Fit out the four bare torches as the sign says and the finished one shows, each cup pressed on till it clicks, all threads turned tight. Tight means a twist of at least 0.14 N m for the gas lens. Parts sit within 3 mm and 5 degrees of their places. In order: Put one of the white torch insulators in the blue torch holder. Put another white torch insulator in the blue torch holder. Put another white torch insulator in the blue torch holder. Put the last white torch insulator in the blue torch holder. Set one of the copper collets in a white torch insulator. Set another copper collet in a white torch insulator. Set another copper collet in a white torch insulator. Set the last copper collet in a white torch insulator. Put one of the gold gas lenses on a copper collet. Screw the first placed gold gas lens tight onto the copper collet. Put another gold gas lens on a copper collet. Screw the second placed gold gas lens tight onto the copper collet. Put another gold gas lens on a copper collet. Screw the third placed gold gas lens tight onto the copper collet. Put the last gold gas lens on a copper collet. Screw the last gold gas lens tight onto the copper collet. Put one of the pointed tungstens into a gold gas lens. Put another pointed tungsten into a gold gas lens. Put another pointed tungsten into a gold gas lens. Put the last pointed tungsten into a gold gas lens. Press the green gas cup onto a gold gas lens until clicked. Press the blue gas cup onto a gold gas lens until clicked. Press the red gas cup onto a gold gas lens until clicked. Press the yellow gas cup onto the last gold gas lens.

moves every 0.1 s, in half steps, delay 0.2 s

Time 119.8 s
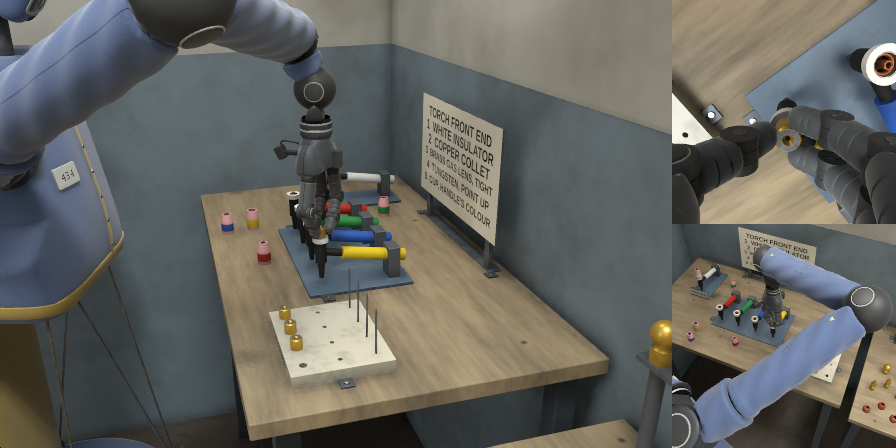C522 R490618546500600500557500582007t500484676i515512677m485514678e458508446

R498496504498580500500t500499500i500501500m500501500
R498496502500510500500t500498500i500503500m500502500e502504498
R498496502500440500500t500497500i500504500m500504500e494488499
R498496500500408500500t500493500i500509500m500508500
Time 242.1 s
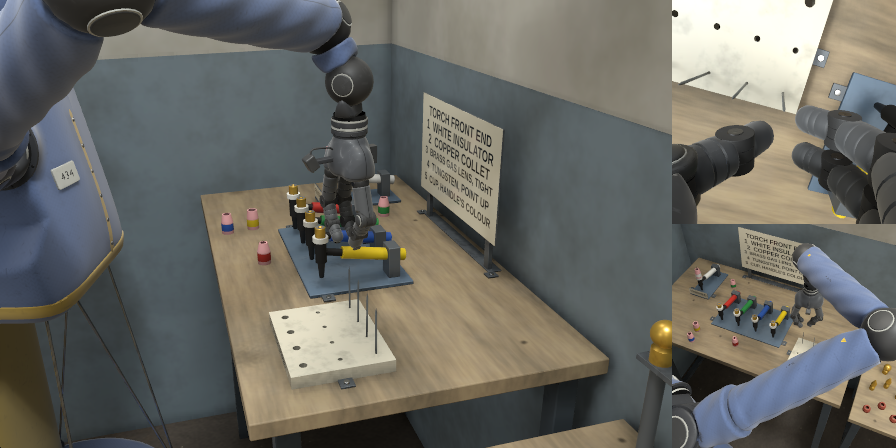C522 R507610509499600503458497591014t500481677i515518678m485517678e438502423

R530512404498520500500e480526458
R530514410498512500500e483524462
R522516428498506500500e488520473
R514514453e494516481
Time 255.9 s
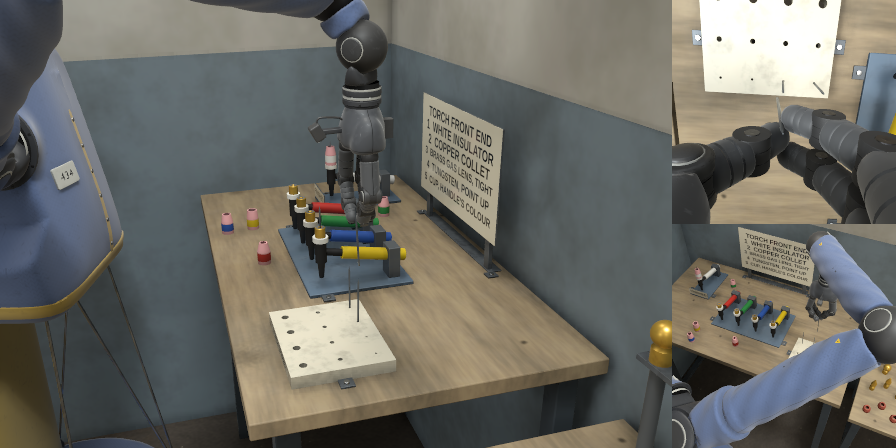C522 R508592506500600502474498597000t500493676i515507678m485506677e431488429

R468458596t500502499e497448564
R468464598i500498499e503458560
R470470598e513476553
R470476598t500503499i500497499e520486552
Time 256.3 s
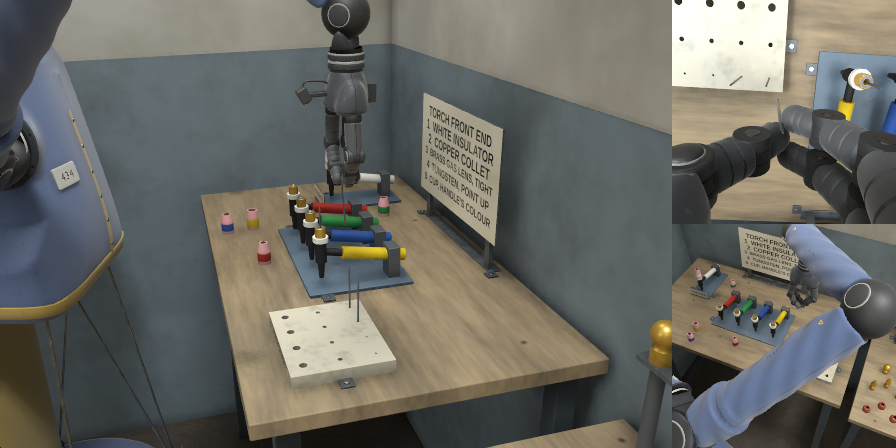C522 R502583526500600502474498597000t500492676i515507678m485506677e431477442

R467482600e521490554
R467488602e525494556
R467498602t500502499e529498557
R467506600i500498499m500499500e531502557
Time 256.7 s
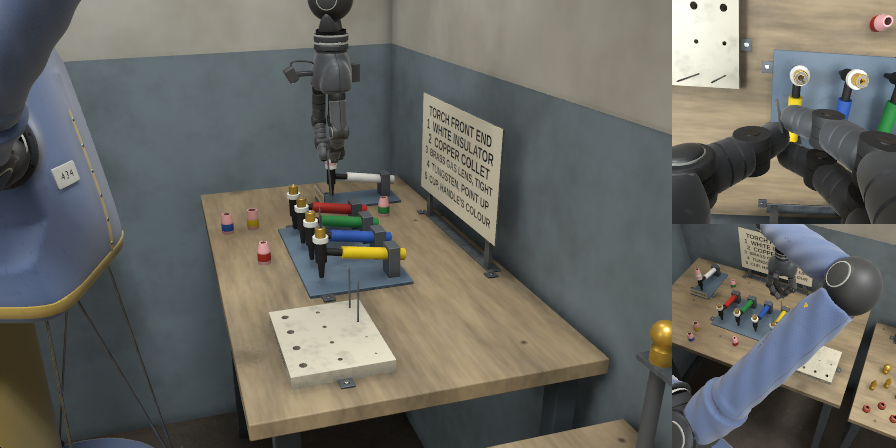C522 R497579545499600502474498597000t500493676i515507678m485506677e434474452

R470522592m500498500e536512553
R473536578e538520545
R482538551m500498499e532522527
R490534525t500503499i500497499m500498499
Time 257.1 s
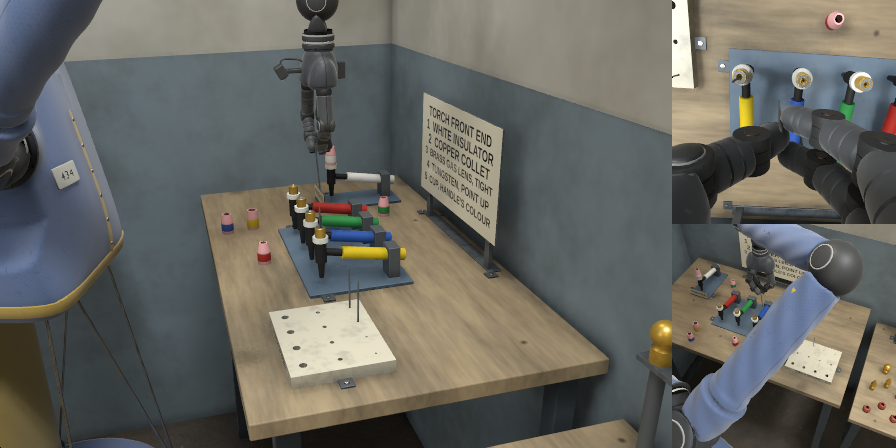C522 R490584567499600502474498597000t500492676i515507678m485506678e442474468

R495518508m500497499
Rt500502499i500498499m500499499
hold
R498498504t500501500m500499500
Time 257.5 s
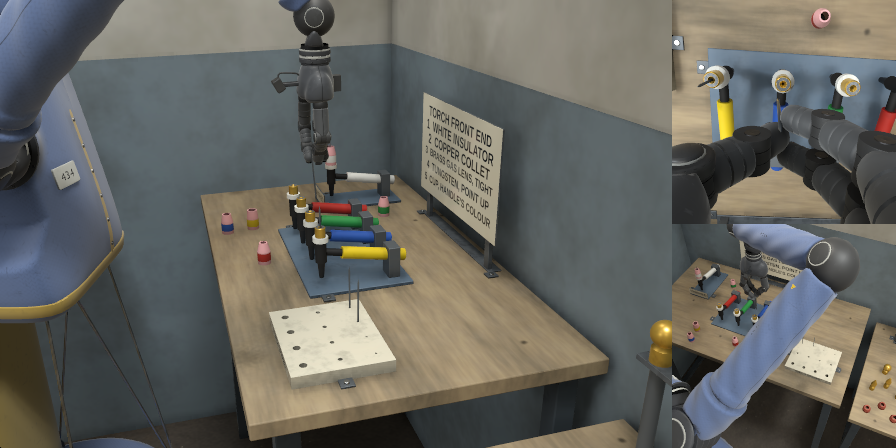C522 R489589569499600502474498597000t500493676i515506678m485506678e445477469

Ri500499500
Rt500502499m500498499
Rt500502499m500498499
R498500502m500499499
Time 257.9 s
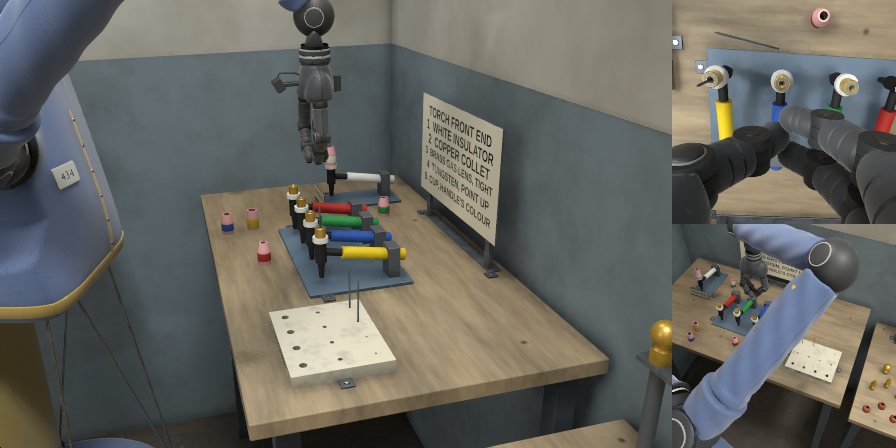C522 R489589570499600502474498597000t500493676i515506678m485506678e445477469

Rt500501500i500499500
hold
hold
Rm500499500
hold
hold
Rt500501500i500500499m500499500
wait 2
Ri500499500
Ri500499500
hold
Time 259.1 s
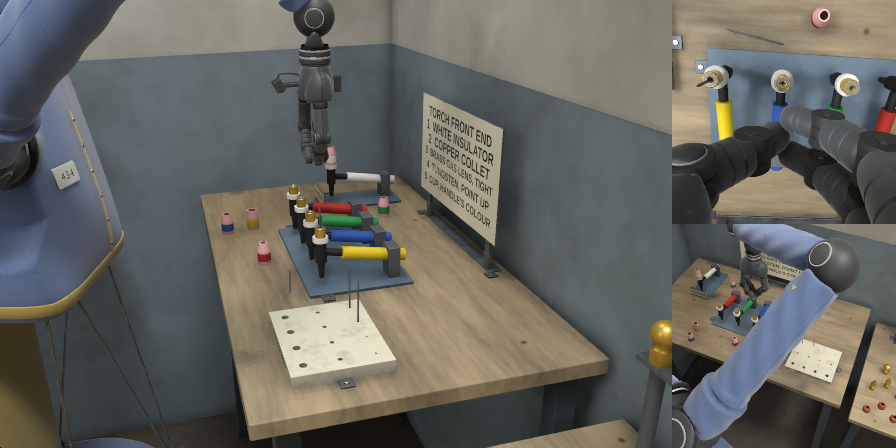C522 R489589570499600502474497597000t500493676i515506678m485506678e445477469

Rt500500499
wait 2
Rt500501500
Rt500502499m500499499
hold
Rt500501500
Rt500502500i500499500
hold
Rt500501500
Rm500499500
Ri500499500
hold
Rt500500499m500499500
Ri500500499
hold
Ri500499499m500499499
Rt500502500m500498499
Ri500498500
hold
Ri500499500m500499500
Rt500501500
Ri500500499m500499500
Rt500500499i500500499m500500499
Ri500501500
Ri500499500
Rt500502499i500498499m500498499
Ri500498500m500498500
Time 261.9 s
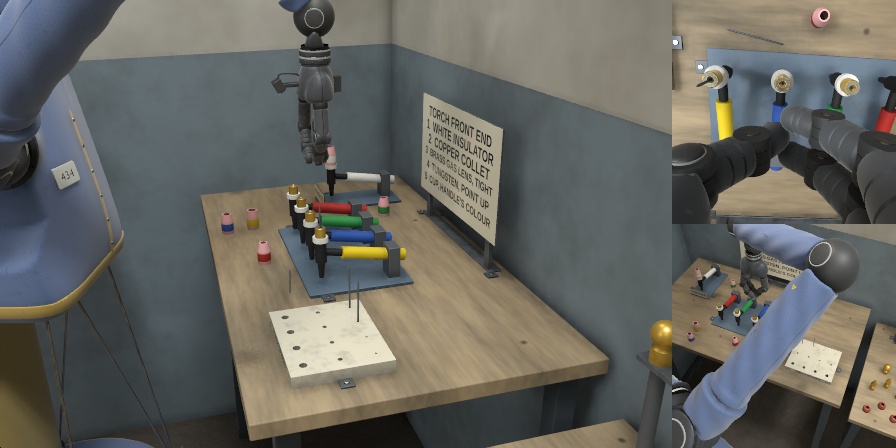C522 R489589570499600502474497597000t500492676i515506677m485506677e445477469

Rt500490505i500510504m500509504
Rt500464510i500530508m500530508
Rt500442508i500563506m500563506
Rt500434499i500570498m500571498
Rt500450493m500553494
Rt500469492i500531492m500531492
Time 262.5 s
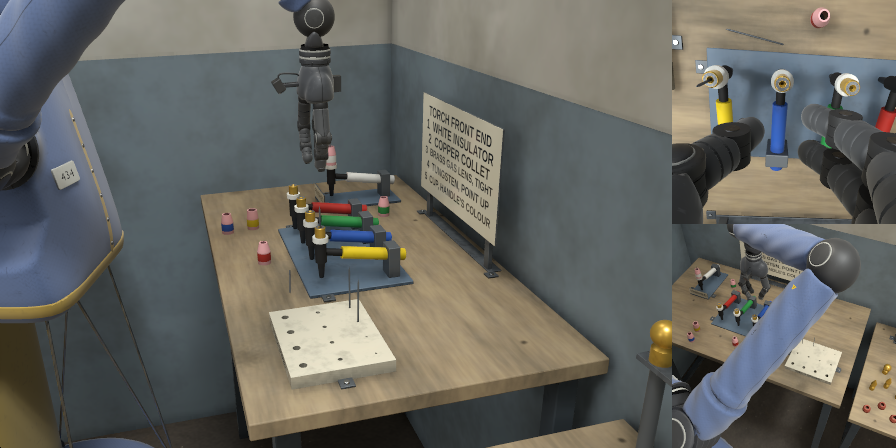C522 R489589570499600502474497597048t500462685i515533686m485533685e445477469

Rt500487495i500515495m500514495
Rt500493498
Rt500500498i500498499m500498499
R498496502t500509499i500488500m500488500
